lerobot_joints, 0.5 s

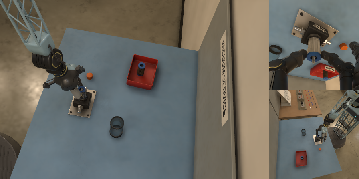R joints -27 43 -20 127 -45 -17 -38, 660 100 933, 39 7 -92, -16 99 0, 31, tips 0 -29 176, 30 95 176, 0 25 178, -30 98 175. Torso joints 643. Camera 675 -633 2078, 16 52 -84, 98 -15 10
{"j1.pos": -27.1, "j2.pos": 43.4, "j3.pos": -20.3, "j4.pos": 126.8, "j5.pos": -45.2, "j6.pos": -16.8, "j7.pos": -37.9, "grip.pos": 20, "thumb_x.pos": 0.0, "thumb_y.pos": -28.8, "thumb_z.pos": 175.6, "index_x.pos": 30.3, "index_y.pos": 95.0, "index_z.pos": 175.8, "middle_x.pos": 0.0, "middle_y.pos": 25.1, "middle_z.pos": 177.8, "ring_x.pos": -30.3, "ring_y.pos": 98.4, "ring_z.pos": 175.1, "t1.pos": 642.7}

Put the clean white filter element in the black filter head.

{"j1.pos": -27.0, "j2.pos": 43.3, "j3.pos": -20.2, "j4.pos": 126.7, "j5.pos": -45.3, "j6.pos": -16.6, "j7.pos": -37.8, "grip.pos": 29, "thumb_x.pos": 0.0, "thumb_y.pos": -37.7, "thumb_z.pos": 175.7, "index_x.pos": 30.3, "index_y.pos": 103.0, "index_z.pos": 171.3, "middle_x.pos": 0.0, "middle_y.pos": 34.1, "middle_z.pos": 178.0, "ring_x.pos": -30.3, "ring_y.pos": 106.2, "ring_z.pos": 170.7, "t1.pos": 642.6}
